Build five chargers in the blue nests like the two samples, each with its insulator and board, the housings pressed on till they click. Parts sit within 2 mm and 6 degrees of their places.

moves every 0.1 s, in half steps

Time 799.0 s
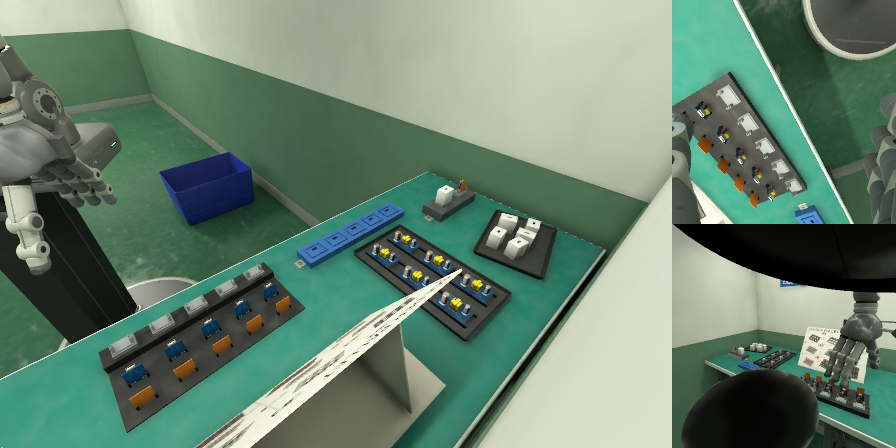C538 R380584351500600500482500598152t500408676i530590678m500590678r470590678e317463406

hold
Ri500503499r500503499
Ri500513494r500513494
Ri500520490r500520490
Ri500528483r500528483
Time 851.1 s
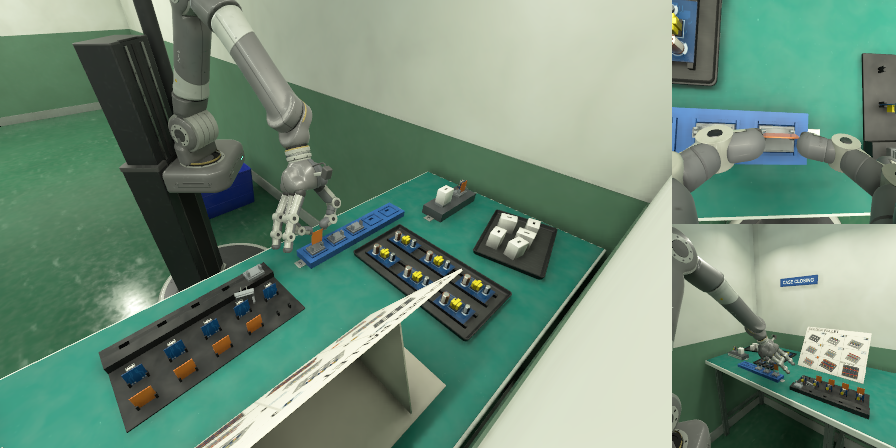C538 R483623394521589459424489437024t500473658i530600674m500520660r470599674e410503476

R501506502
R501504502
R501502502
R500504500
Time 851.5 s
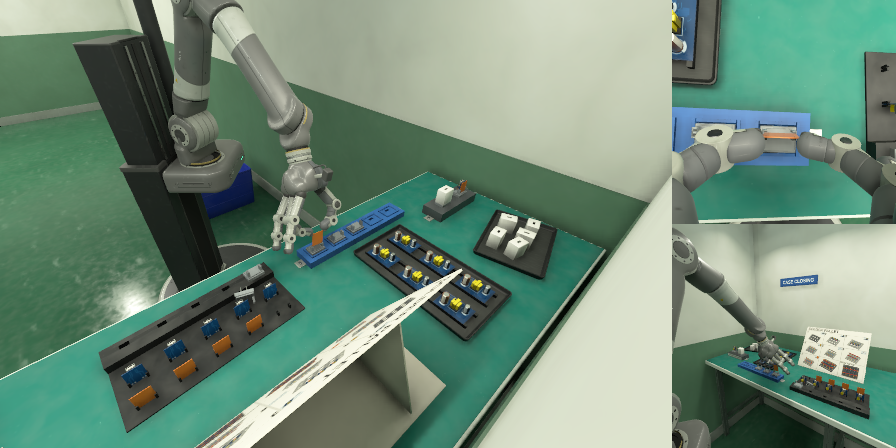C538 R484624395521589459424489437024t500473658i530600674m500520660r470599674e410503476

hold
R500502500
hold
hold
R497508500505500493500
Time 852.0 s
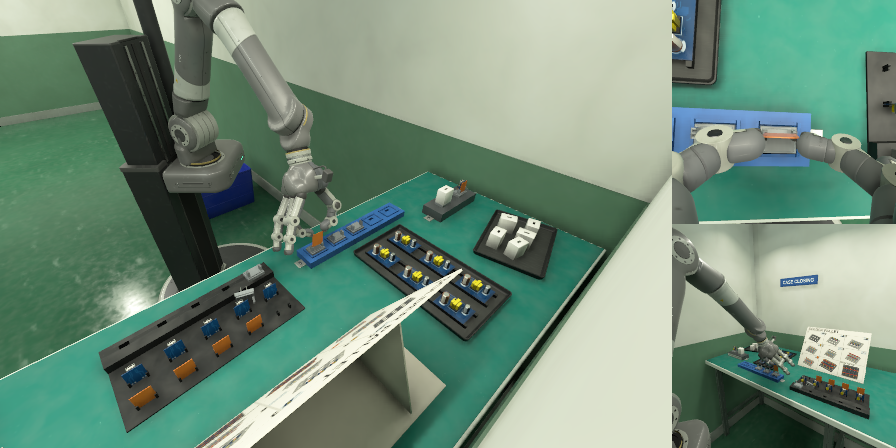C538 R484624394521589459424489437024t500473658i530600674m500520660r470599674e411503476

R495514497507500489500
R495512494507500492500
R499508498505500493500
hold
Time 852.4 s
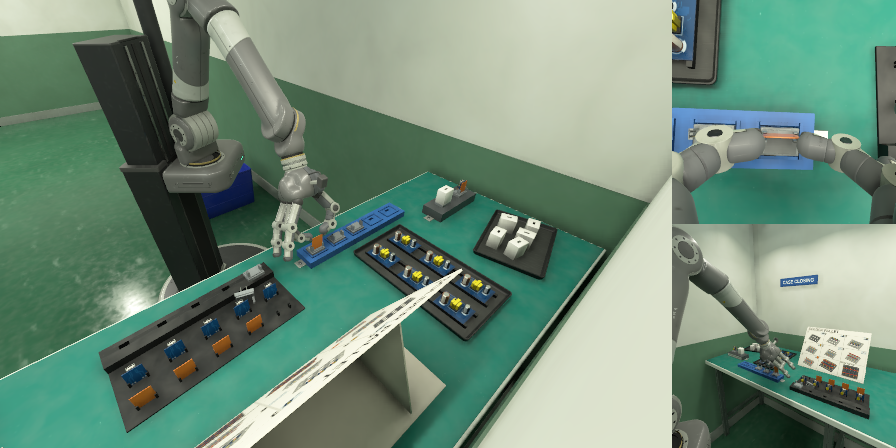C538 R483627394526589463423497436024t500473658i530600674m500520660r470599674e409503473

hold
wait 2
Rt500503499m500496498
R500498500t500501500m500499500
Rt500499500m500501500
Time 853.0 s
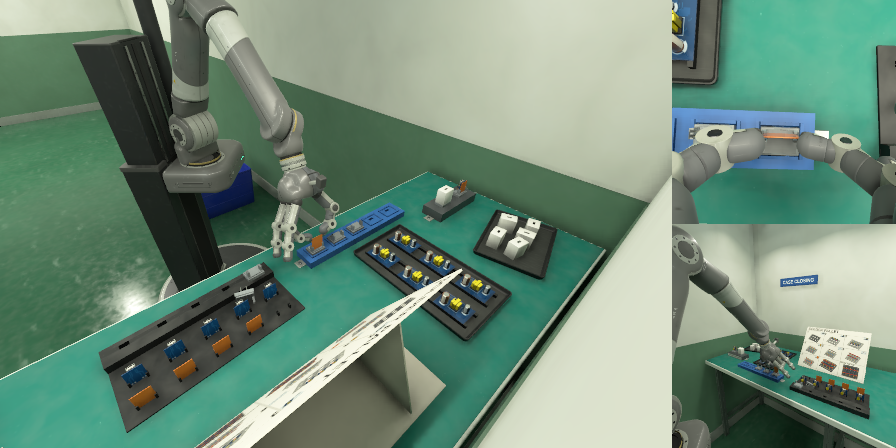C538 R483627394527589464423497436024t500473658i530600674m500521660r470599674e409503473

Rt500498500m500502500
Rt500496500m500504500
Rt500498500i500510494m500505500r500510494
Rt500500499i500516490r500518490
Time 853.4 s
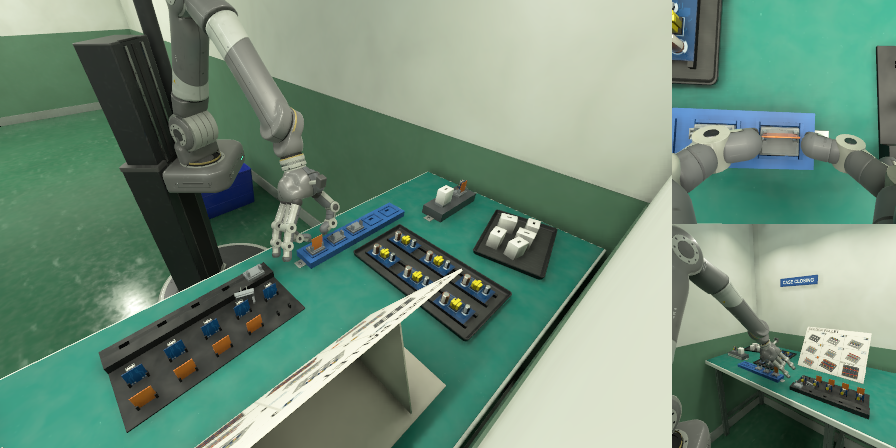C538 R483627394527589464423497436031t500470658i530605671m500525660r470604671e409503473

R500496500t500499500i500516489m500504500r500518489
R499474498t500493501i500514489m500509500r500513491
R494454492501498502500t500493501i500510492r500506494
R475462466502498503500t500495500r500509492
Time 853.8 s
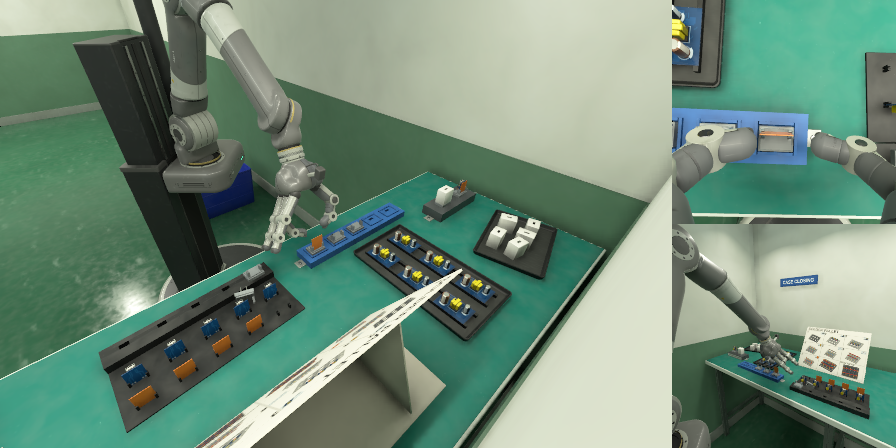C538 R482620392527589464424497436044t500465658i530622659m500533660r470618663e406502474

R456484435507498505500i500504497
R440496415508498507500r500508493
R432498406508496507500
R434504407508496507500r500503498
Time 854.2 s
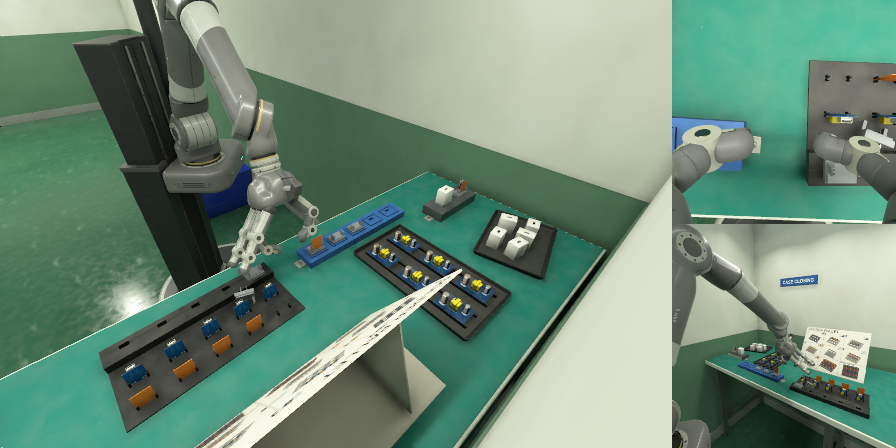C538 R468619374523593470425497434047t500464658i530625657m500534660r470625657e404504466

R439514413508498507500e498520437
R452528433507498505500r500499500
R465540453505498503500
R483544475
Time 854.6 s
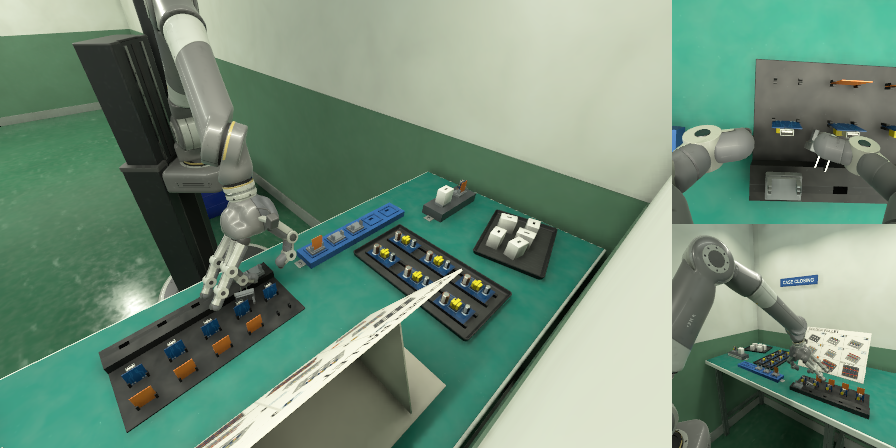C538 R459626360520595475426498432047t500464658i530625657m500534660r470624657e405509453

R495538491500500503500r500501500
R500522500
hold
hold
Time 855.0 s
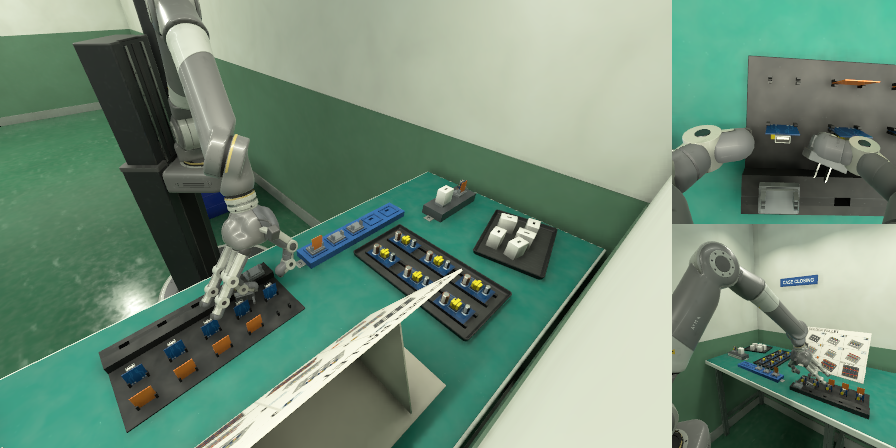C538 R458630360519595475426497432047t500464658i530625657m500534660r470625656e406511450

hold
R498508501t500503500m500497500
R497516500500502500500t500504500m500496500
R497518500m500495500
